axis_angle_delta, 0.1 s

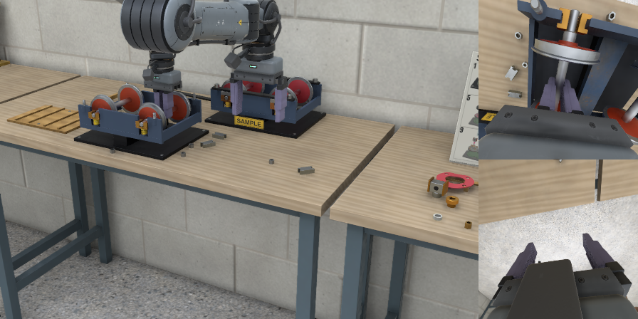R 159 -247 210, 0 0 -100, 0 -100 0, 94. L 359 145 88, 0 0 -100, 1 100 0, 15. Base. Camera -991 -812 638, 81 43 -39, 47 -88 0

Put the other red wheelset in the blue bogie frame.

right position: 0.1 0.0 0.0; rotation: 0.55 -0.83 -0.08 0.1
left position: 0.1 0.1 0.4; gripper: 0.8
base: 0.0 0.0 0.0
